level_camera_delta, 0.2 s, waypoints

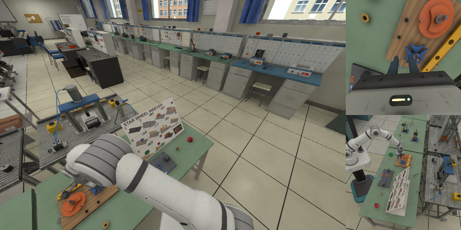R -428 724 228, -1 100 -2, -96 0 27, 26. Base. Camera 835, 0 65 76, 100 0 0

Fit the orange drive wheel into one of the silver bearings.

R405492462500500500500
